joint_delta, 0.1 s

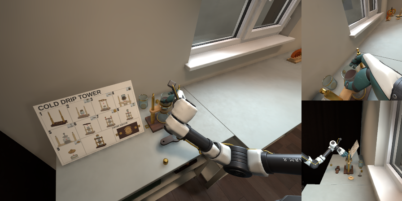R joints 43 10 86 -47 -94 118, 587 -453 191, 67 -39 -63, -50 -87 0, 50, tips 15 15 125, 23 80 125, 6 80 125, -10 43 56, -22 41 51. Torso joints 260. Base. Camera 535 63 662, 19 -70 -69, -96 -27 1

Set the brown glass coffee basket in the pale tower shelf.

R494500498500505507485t501515498i499492499m500492498r500500500l500500500
